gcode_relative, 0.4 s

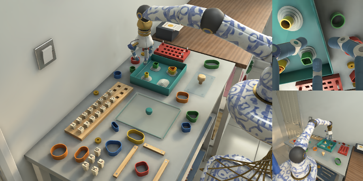R 673 29 81, 2 -4 -100, 69 -72 4, 41, tips 0 -29 147, 25 14 146, -25 14 146. Base. Camera 129 1099 864, 37 -68 -64, -87 -49 2

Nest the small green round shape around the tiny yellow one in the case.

G91 G1 X43.0 Y20.1 Z-26.5 A-1.0 B-3.4 C-13.0 S41.8
